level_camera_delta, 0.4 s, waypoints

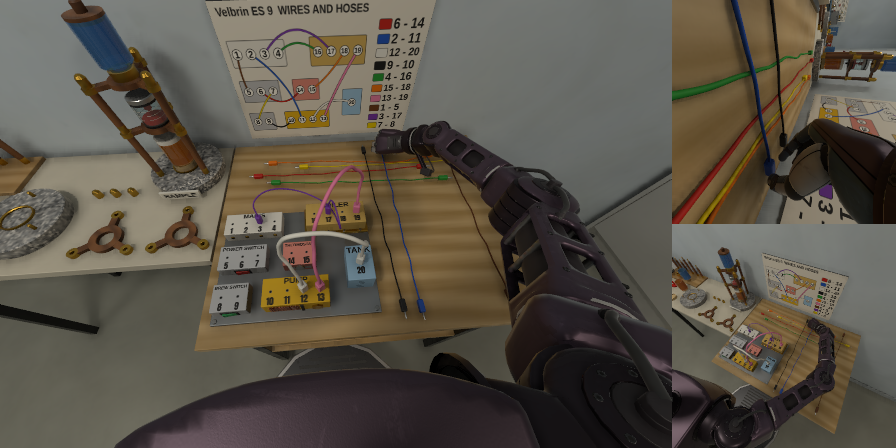R 135 496 588, -3 66 75, -100 0 -4, 10, tips 13 24 104, 13 56 105, 6 37 62, -8 34 55, -18 33 50. Base. Head -5 57. Camera 517, 0 84 54, 100 0 0

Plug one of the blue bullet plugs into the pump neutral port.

R500508500500500500505t500497501i500503501m500500500r500500501l501500499 B500500500 E499500
